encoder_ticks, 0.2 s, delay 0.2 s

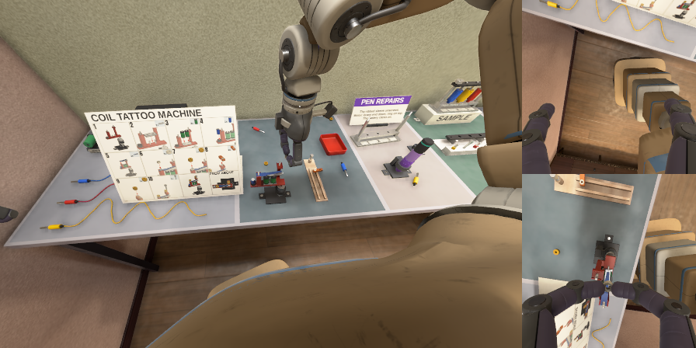R joints 128 28 -111 119 -72 27 10, 337 -204 1022, 0 0 -100, -98 17 0, 6, tips 0 -12 130, 0 10 130. L joints 163 38 -124 119 -82 54 -113, 283 300 1165, 0 0 -100, 0 -100 0, 126, tips 0 75 146, 0 -74 147. Torso joints 497. Base. Camera 89 -25 1357, 55 -23 -81, -38 -92 0
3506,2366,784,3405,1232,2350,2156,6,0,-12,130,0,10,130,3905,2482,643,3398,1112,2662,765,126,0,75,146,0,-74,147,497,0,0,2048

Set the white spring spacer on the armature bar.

3506,2370,784,3407,1232,2349,2155,0,0,-10,128,0,6,127,3904,2479,644,3397,1113,2662,768,126,0,75,146,0,-74,147,497,7,47,2068
